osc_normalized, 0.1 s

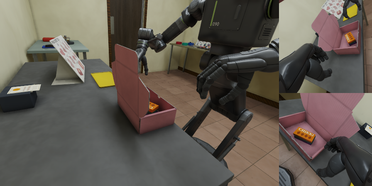R 410 -153 910, -15 20 -97, 93 37 -6, 71, tips 15 4 124, 21 90 125, 4 90 125, -12 90 122, -28 92 108. L 435 280 996, 14 -17 -97, -57 79 -22, 31, tips 16 -25 124, 21 -70 125, 4 -72 125, -13 -72 122, -27 -74 110. Base. Camera 754 469 1143, -43 -79 -43, -89 46 5

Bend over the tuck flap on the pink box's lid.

[0.082, -0.107, -0.003, 0.111, 0.062, 0.035, -0.48, 0.000, 0.000, 0.000, 0.000, 0.000, 0.000, 0.000, 0.000, 0.000, 0.000, 0.000, 0.000, 0.000, 0.000, 0.000, 0.000, -0.053, 0.066, -0.023, -0.015, 0.124, 0.30, 0.000, 0.000, 0.000, 0.000, 0.000, 0.000, 0.000, 0.000, 0.000, 0.000, 0.000, 0.000, 0.000, 0.000, 0.000, 0.000, 0.000, 0.000]
